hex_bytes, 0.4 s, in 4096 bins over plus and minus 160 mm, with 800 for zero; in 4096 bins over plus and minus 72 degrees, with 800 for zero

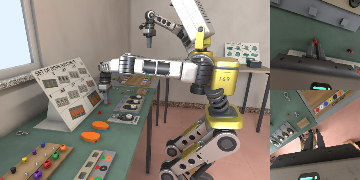R 103 111 1360, 0 100 0, 54 0 84, 15. L -171 409 1023, 0 100 0, -17 0 -99, 11. Base. Camera 425, 0 31 95, 100 0 0

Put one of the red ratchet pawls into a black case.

800800800800800800DDF800802781800800800FF9800800800
